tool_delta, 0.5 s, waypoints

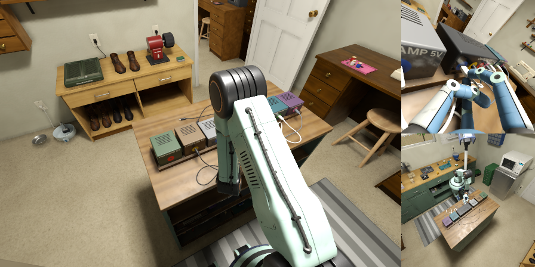R 174 612 522, 30 13 95, 95 -9 -29, 16, tips 0 28 101, 9 2 142, -11 2 144. Base. Camera 1527, 0 75 67, 100 0 0

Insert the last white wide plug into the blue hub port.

R500502498500500500498i481493486m519493487
